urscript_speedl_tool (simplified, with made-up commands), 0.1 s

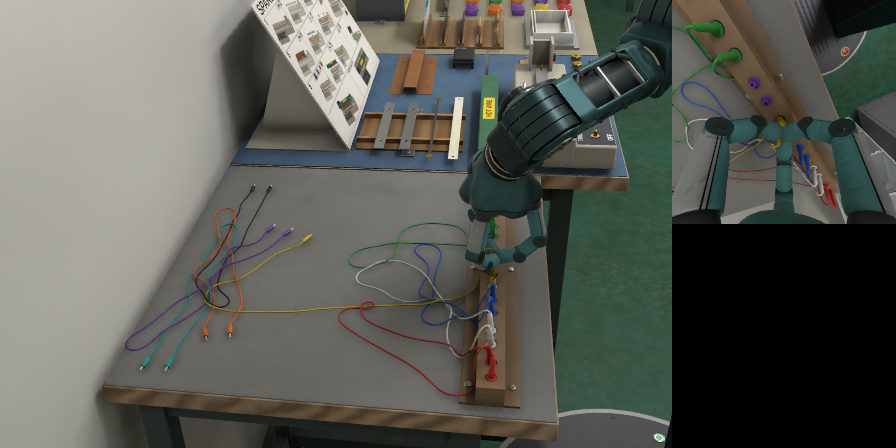R 173 628 866, 0 100 0, 34 0 -94, 1, tips 0 -10 136, 5 3 135, -9 5 136. Base. Camera 677, -3 54 84, 100 6 0

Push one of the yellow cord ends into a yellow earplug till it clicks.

speedl(in_tool([0.000, -0.008, 0.021, 0.00, 0.00, 0.00]), a=5)
rq_move(255)
set_thumb([0.000, 0.000, 0.000])
set_index([0.000, 0.000, 0.000])
set_middle([0.000, 0.000, 0.000])
set_base([0.000, 0.000, 0.00])
